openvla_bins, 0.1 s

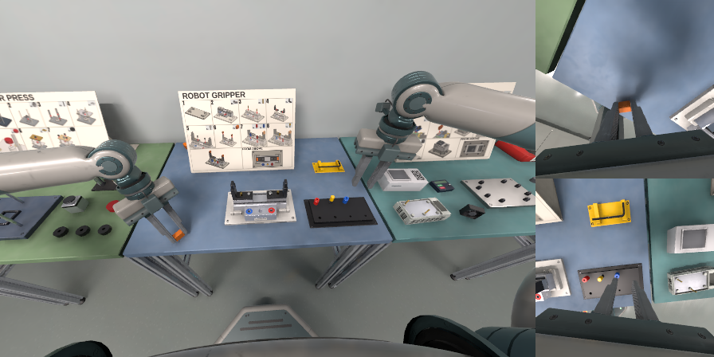R 288 12 541, 0 68 74, 98 15 -14, 33. L -268 163 528, 23 79 57, 65 -56 52, 26. Base. Camera 524, 0 -67 -74

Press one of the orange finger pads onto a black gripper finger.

128 128 128 128 128 128 65 142 120 121 128 125 124 32 128 128 128
